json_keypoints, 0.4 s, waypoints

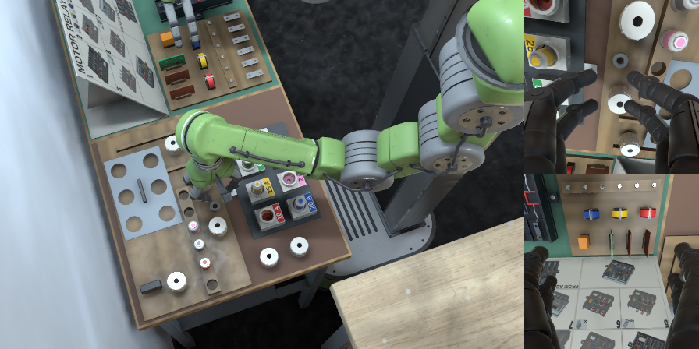R 416 -331 208, 0 0 -100, 0 100 0, 126, tips 18 -74 147, 18 74 147, -18 74 147, -18 -74 147. L 454 38 91, -1 1 -100, 99 10 -1, 30, tips 19 23 146, 18 -23 147, -18 -23 146, -18 23 146. Base. Camera 513 488 1261, -13 -35 -93, -94 33 1
{"right": {"points": [415.7, -330.3, 327.7, 416.1, -403.7, 208.0, 416.1, -257.6, 207.5], "thumb": [18.4, -73.8, 146.7], "index": [18.4, 73.7, 146.7], "middle": [-18.4, 73.7, 146.7], "ring": [-18.4, -73.7, 146.7]}, "left": {"points": [455.9, 37.1, 210.8, 479.5, 40.4, 90.5, 429.5, 35.2, 91.1], "thumb": [18.6, 23.1, 146.5], "index": [18.4, -23.1, 146.7], "middle": [-18.4, -22.8, 146.5], "ring": [-18.4, 22.8, 146.4]}, "base": [0.0, 0.0, 0.000]}

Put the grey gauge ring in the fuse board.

{"right": {"points": [414.8, -330.2, 328.5, 414.7, -403.2, 208.5, 414.7, -257.1, 208.5]}, "left": {"points": [466.7, 36.9, 197.0, 491.2, 39.9, 77.0, 441.2, 35.0, 77.1], "thumb": [18.6, 23.2, 146.5], "index": [18.4, -22.8, 146.7], "middle": [-18.4, -22.5, 146.3], "ring": [-18.4, 22.5, 146.8]}, "base": [-0.7, 0.5, 0.000]}
